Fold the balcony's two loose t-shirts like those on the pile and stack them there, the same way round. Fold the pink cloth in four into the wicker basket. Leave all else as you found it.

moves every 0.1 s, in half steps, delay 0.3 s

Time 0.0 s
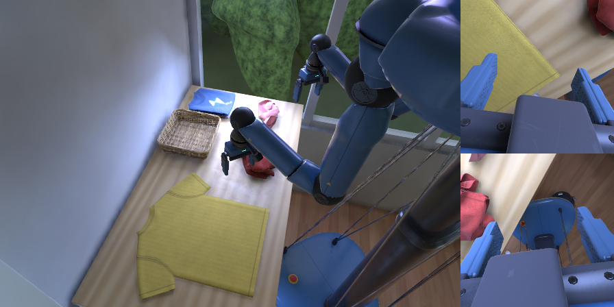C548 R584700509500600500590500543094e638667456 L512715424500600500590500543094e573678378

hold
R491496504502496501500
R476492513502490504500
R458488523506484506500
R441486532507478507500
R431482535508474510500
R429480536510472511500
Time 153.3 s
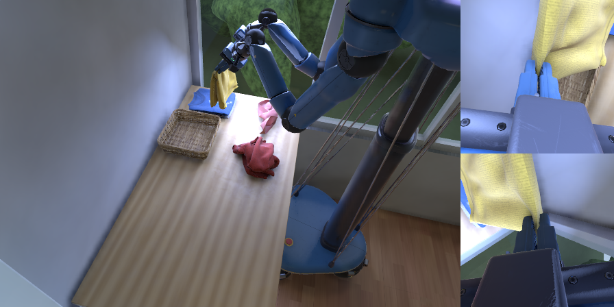C548 R501683560435575512429435526007e601682527 L490684530443576531571565474007e560680453

R441510539501494506500 L449508537501494506500
R439512538502494504500 L446512535501494506500
R438514532502494504500 L443514531502494504500
R437516527502494504500 L440516524502494504500
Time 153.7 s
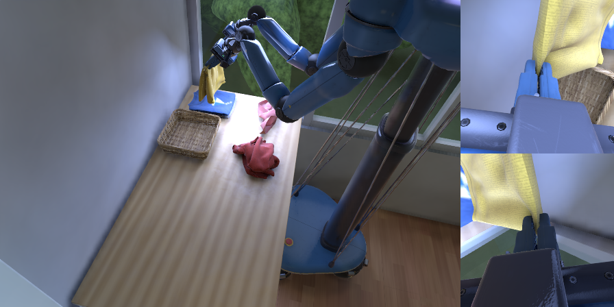C548 R487685571432573509430432521007e590676535 L478685540438573529570568479007e553673462

R436518520501494503500 L441518520502494504500
R438522516 L439524514
R439526514501500503500 L441528513
R452524510 L452524510
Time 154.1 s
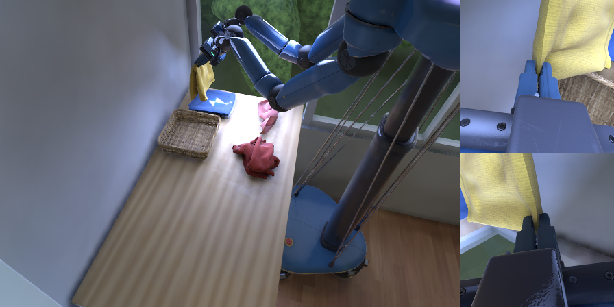C548 R474688578430571507431430517007e583671539 L467688546435571527569570482007e548668467

R466518505 L464518506
R483510501 L482510503
hold
hold
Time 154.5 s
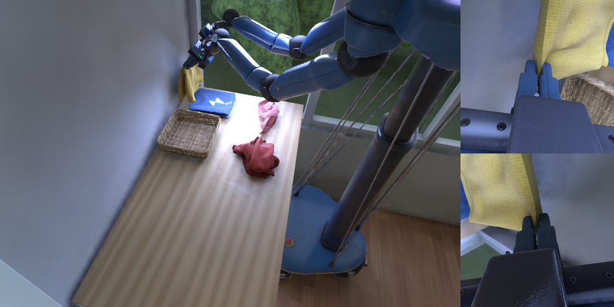C548 R461694581429570506431429516007e573662543 L453694550434570526569571484007e540660472

hold
hold
hold
hold
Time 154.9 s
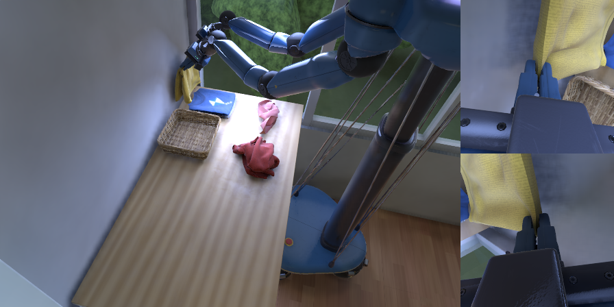C548 R459695582429570506431429516007e573661543 L452695550434570527569571484007e540660472

hold
hold
hold
hold
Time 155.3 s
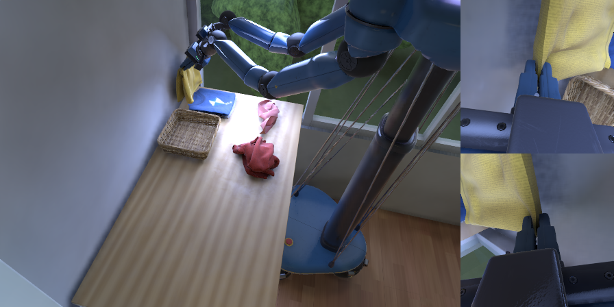C548 R459695581429570506431429516007e573661543 L452695550434570527569571484007e540660472

hold
hold
hold
R500510500 L500510500
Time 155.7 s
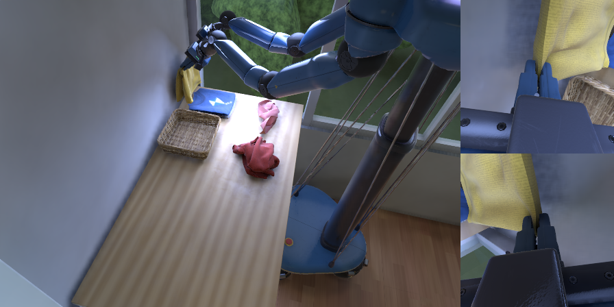C548 R459695581429570506431429516007e573661543 L452695550434570527569571484007e540660472

R502524501 L500522500
R502534501 L500532500
R502536501 L500536500
R508532498 L508532498
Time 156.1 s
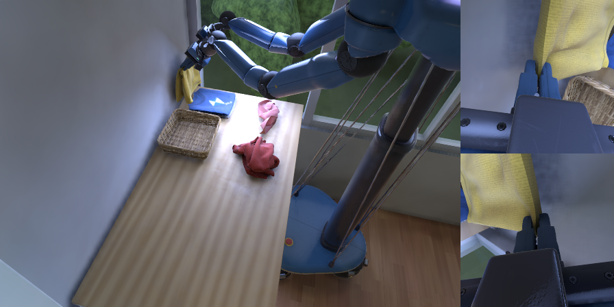C548 R459697582429570506431429516007e573662543 L452697550434570527569571484007e540660472

R519524495 L519522495499500502500
R531518491500500500500 L533518492
R541514490 L541516490
R544514489 L542514488
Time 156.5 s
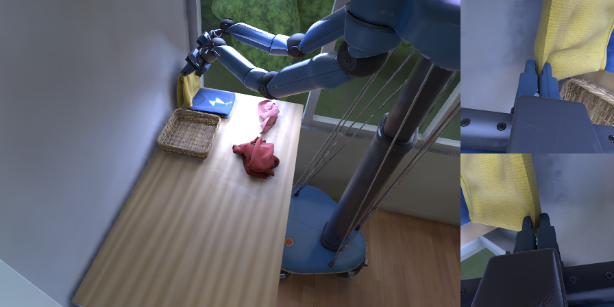C548 R460704581429570506431429516007e575664542 L453704550434570526569571484007e541661471

R541516490 L540516489
R537520492 L537518492
R535520493 L536520491
R533522492 L534524490
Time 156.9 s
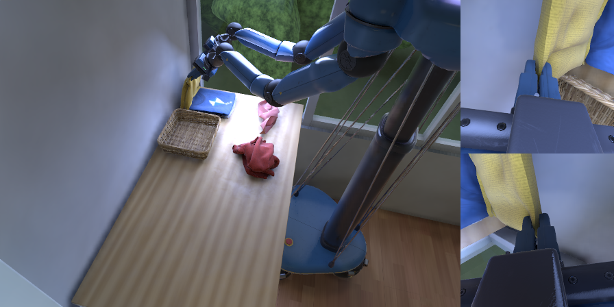C548 R469708579429570506431429516007e583671539 L461708548434570526568571483007e548668467

R533522492 L533524492
R528520493 L528518493
R519514495 L519512495
R509506496 L509508496
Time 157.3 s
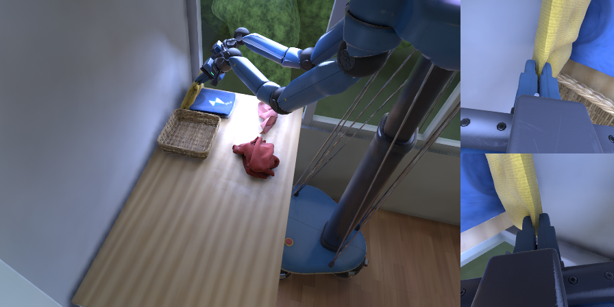C548 R476712578429570506431429516007e588675537 L468712546434570526568571483007e552671464

hold
hold
L500500500
R500500500
